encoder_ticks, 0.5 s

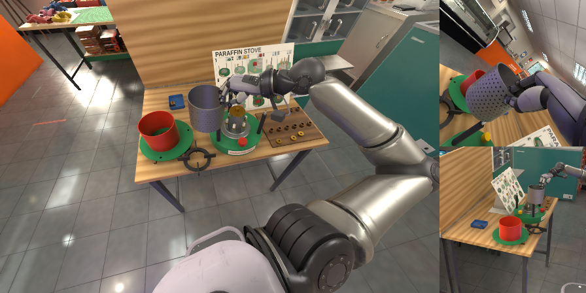R joints 138 92 69 125 -64 -48 -12, 430 -174 283, 33 33 -88, 61 64 47, 0, tips 12 37 103, 20 44 105, 6 46 105, -9 36 47. Torso joints 707. Base. Head -22 55. Camera 117 -29 561, 53 -21 -82, -38 -93 0
3614,3094,2829,3474,1320,1503,1911,0,12,37,103,20,44,105,6,46,105,-9,36,47,707,0,0,2048,1796,2675

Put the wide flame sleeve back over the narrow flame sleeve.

3609,3168,2839,3398,1121,1451,2037,0,22,80,67,13,19,88,3,21,87,-9,36,47,707,0,0,2048,1797,2674
